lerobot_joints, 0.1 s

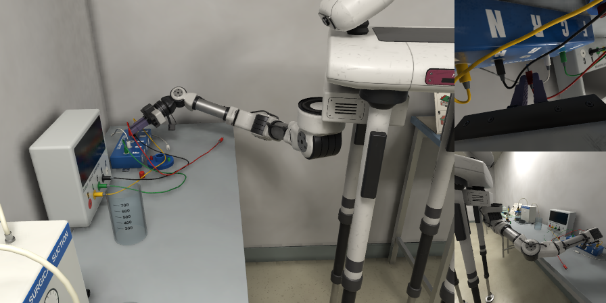R joints 60 72 -63 66 112 -61 126, 932 -188 97, 65 65 -40, -71 71 0, 11. Torso joints 571. Base. Camera 254 1060 688, 21 -87 -45, -97 -23 -2
{"j1.pos": 60.4, "j2.pos": 71.7, "j3.pos": -62.5, "j4.pos": 66.4, "j5.pos": 111.8, "j6.pos": -61.2, "j7.pos": 126.0, "grip.pos": 10, "t1.pos": 571.1, "forward.pos": 0.0, "left.pos": 0.0, "turn_left.pos": 0.0}

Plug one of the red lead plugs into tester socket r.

{"j1.pos": 60.3, "j2.pos": 71.1, "j3.pos": -62.5, "j4.pos": 66.2, "j5.pos": 111.6, "j6.pos": -61.1, "j7.pos": 125.5, "grip.pos": 0, "t1.pos": 571.1, "forward.pos": 0.0, "left.pos": 0.0, "turn_left.pos": 0.0}
